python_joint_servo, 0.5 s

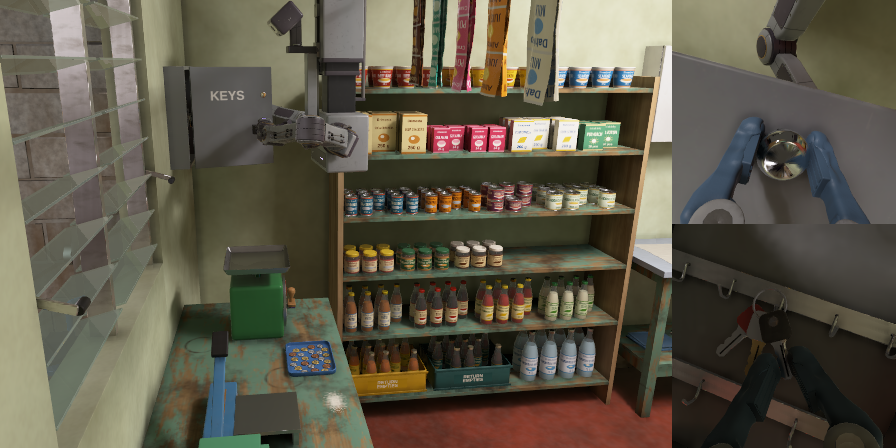R joints 110 39 46 111 -64 54 31, 533 -150 703, 92 15 35, -8 -83 55, 7. L joints 117 56 65 133 -15 -19 10, 284 -4 694, -7 -100 0, 0 0 -100, 29. Torso joints 790. Base. Camera 537 2136 927, -23 -93 -27, -97 24 0
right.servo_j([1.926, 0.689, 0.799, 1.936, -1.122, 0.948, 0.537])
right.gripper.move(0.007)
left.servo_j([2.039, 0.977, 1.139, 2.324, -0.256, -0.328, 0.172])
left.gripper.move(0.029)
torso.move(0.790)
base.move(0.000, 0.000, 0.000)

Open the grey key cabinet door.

right.servo_j([1.923, 0.688, 0.813, 1.871, -1.034, 0.920, 0.631])
right.gripper.move(0.000)
left.servo_j([2.038, 0.978, 1.138, 2.325, -0.257, -0.325, 0.175])
left.gripper.move(0.000)
